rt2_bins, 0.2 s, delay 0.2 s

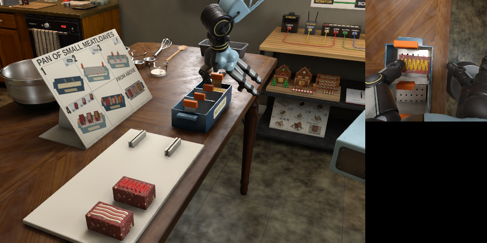R 683 -98 87, 13 -40 -91, -95 -30 0, 101, tips 0 -63 175, 30 125 157, 0 61 178, -30 124 157. Camera 4 905 562, 59 -66 -46, -75 -66 0

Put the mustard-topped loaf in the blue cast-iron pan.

0 121 125 123 128 128 128 87 128 128 128 128 128 128 128 128 128 128 128 128
